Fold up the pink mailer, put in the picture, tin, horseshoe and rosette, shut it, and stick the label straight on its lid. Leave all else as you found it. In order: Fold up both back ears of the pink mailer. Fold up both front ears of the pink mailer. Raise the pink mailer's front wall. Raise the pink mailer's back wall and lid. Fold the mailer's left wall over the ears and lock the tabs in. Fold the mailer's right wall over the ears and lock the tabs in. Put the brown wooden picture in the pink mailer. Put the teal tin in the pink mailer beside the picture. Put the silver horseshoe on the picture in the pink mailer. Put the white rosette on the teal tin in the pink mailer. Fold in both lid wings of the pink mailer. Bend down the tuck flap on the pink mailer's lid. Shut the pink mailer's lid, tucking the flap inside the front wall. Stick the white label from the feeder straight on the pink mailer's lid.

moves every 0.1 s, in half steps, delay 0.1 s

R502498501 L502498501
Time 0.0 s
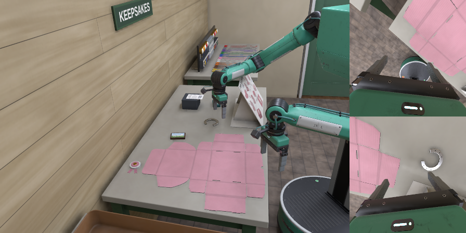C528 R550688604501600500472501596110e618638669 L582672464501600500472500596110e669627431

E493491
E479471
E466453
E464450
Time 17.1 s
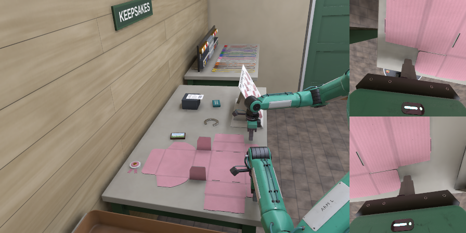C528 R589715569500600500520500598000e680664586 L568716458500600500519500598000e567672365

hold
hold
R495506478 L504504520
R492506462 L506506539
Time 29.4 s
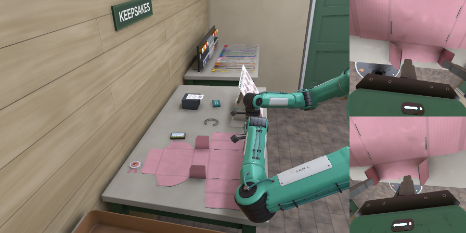C528 R580695534495597476517525595000e666665583 L575697502504597524517476596000e551655399

L501498497
R501498497
hold
hold
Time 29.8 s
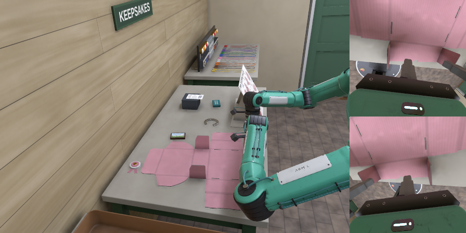C528 R580695534496597476517524595000e665664584 L575696501504597524517476596000e550654399

hold
R488498497503472503540 L514500492496500500500
R474498496509444505540 L526500485490500502500
R466498497511428506540 L532500482486500504500
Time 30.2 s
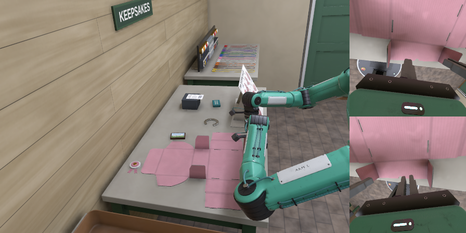C528 R578695533498597477503523597020e663664583 L577696501504598521517478596000e550654400

R464498496512420508540 L533500481484498503500
R461496495513416510540 L538500477482498503500
R462496497513414510525 L541502474482500503500
R464498496512416508500 L537508474484500503500
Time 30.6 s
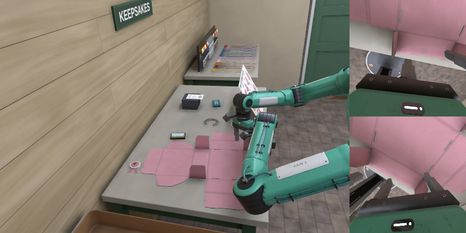C528 R570695533503599487444512582095e651659582 L585697496501600509517491598000e551654405

R463500494512414508500 L529516470486500502500
R465504493512414508500 L516522471490500502500
R466512491512420508500 L506524473
R454534485507450506500 L501524478
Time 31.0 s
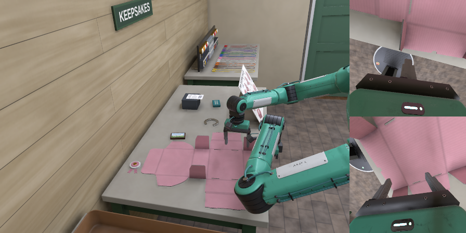C528 R561696532502600498405503532095e641654580 L590701491500600500517500599000e552655407

R442556477503480503500 L500522480e499504477
R451562477501496502500 L497518484e498502481
R469556483 L498516486e499504483
R485548491 L502512488
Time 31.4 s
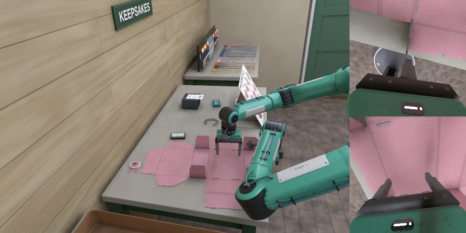C528 R551708528501600500401501516095e633655574 L589706487500600500517500599000e552657403

R494540496 L497504493
R501538497 L478490500
R501534497 L459476506
R501520497 L452464510
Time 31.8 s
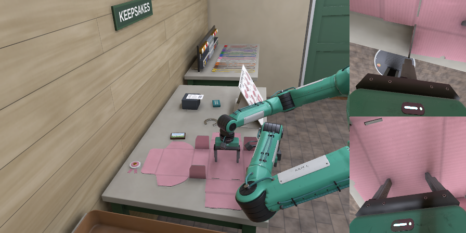C528 R549716527500600500401500517095e632659570 L586705486500600500517500599000e552657401

L449460513
L439464515
L435472515
L428484515e487474499
